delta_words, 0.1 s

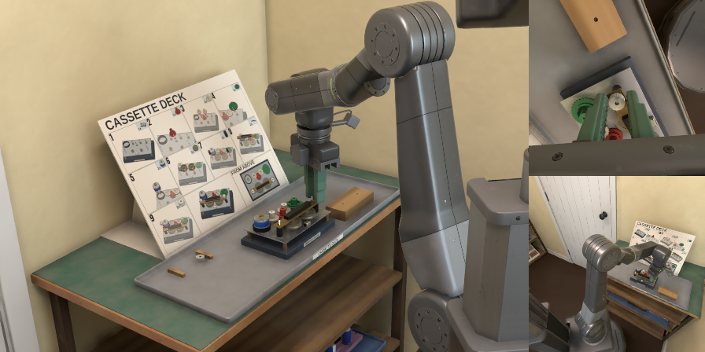R 79 651 1386, 0 100 0, 51 0 -86, 21. Base. Camera 1531, -2 40 92, 100 4 0

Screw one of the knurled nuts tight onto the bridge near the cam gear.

R down 1 ccw 26 B500500500
